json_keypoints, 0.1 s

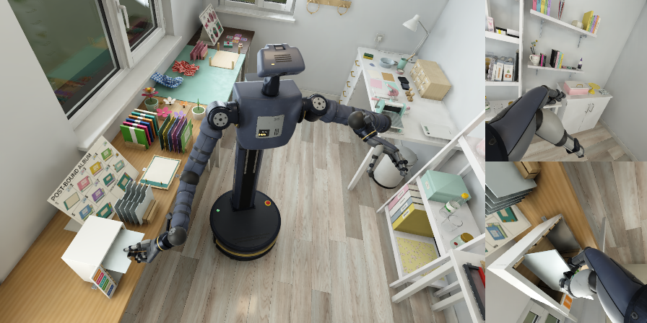R 462 -649 201, 0 -100 8, -3 -8 -100, 0, tips 15 40 124, 24 54 125, 6 53 125, -10 43 56, -22 42 50. L 493 330 551, 78 -23 -58, -41 -89 -20, 96, tips 15 12 123, 21 -106 124, 4 -106 125, -13 -107 122, -28 -104 102. Base. Camera 996 -380 1263, -65 20 -74, 21 97 8
{"right": {"points": [461.8, -529.5, 191.4, 462.2, -648.3, 210.9, 461.5, -649.9, 191.0], "thumb": [14.9, 40.1, 123.7], "index": [23.6, 53.8, 125.5], "middle": [6.4, 53.5, 125.0], "ring": [-10.4, 43.2, 55.6], "little": [-22.1, 41.8, 50.4]}, "left": {"points": [398.8, 357.3, 619.8, 469.2, 278.1, 538.9, 516.5, 381.5, 562.1], "thumb": [15.0, 12.0, 123.1], "index": [21.1, -105.6, 124.2], "middle": [4.0, -106.2, 125.3], "ring": [-12.6, -106.9, 121.5], "little": [-28.1, -104.4, 102.2]}, "base": [0.0, 0.0, 0.000]}

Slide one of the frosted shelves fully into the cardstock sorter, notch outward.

{"right": {"points": [449.1, -557.5, 189.7, 450.3, -676.1, 210.8, 449.5, -677.9, 190.9], "thumb": [15.7, 52.3, 119.4], "index": [22.1, 47.0, 123.0], "middle": [5.9, 48.2, 122.3], "ring": [-10.6, 43.4, 55.5], "little": [-21.7, 41.8, 50.3]}, "left": {"points": [398.8, 357.5, 619.7, 469.2, 278.4, 538.8, 516.5, 381.8, 562.1]}}
